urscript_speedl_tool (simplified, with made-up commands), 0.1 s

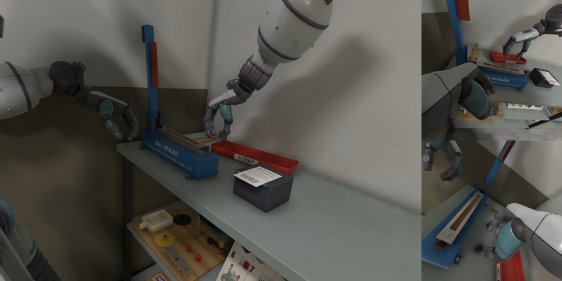R 47 218 823, 1 100 0, -65 0 76, 46, tips 21 25 153, 34 91 155, 9 92 155. L -255 227 737, 53 70 -47, -58 -11 -81, 30, tips 21 -33 153, 30 -83 155, 6 -83 155. Base. Camera 334, 3 29 96, 99 -10 0

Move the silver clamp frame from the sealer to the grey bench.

right: speedl(in_tool([0.042, 0.023, -0.046, -0.04, 0.01, 0.68]), a=5)
right: rq_move(156)
right: set_thumb([0.000, 0.000, 0.000])
right: set_index([0.000, 0.000, 0.000])
right: set_middle([0.000, 0.000, 0.000])
left: speedl(in_tool([0.000, 0.000, 0.000, 0.00, 0.00, 0.00]), a=5)
left: rq_move(189)
left: set_thumb([0.000, 0.000, 0.000])
left: set_index([0.000, 0.000, 0.000])
left: set_middle([0.000, 0.000, 0.000])
set_base([0.000, 0.000, 0.00])
